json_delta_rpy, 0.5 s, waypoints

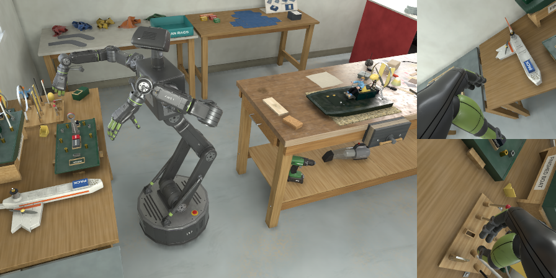R 480 -536 140, 21 -52 -82, 42 81 -41, 12, tips 15 35 123, 23 62 125, 6 61 125, -10 40 65, -22 39 59. L 342 380 387, 0 0 -100, -100 0 0, 96, tips 15 12 123, 21 -106 124, 4 -106 125, -13 -107 122, -28 -104 102. Base. Camera 604 1516 1231, -40 -67 -62, -87 50 1

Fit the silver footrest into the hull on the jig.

{"right": {"position": {"x": 15.5, "y": -61.0, "z": -69.6}, "rotation": {"roll": -8.0, "pitch": -2.4, "yaw": 18.0}, "grip": 0.20, "thumb": {"thumb_x": -0.2, "thumb_y": -4.9, "thumb_z": 1.3}, "index": {"index_x": 0.4, "index_y": 2.1, "index_z": 0.6}, "middle": {"middle_x": 0.0, "middle_y": 2.2, "middle_z": 0.8}, "ring": {"ring_x": 0.0, "ring_y": 0.1, "ring_z": 0.0}, "little": {"little_x": 0.2, "little_y": 0.0, "little_z": -0.3}}, "left": {"position": {"x": -0.1, "y": -0.3, "z": 0.1}, "rotation": {"roll": -0.1, "pitch": 0.0, "yaw": 0.0}}}
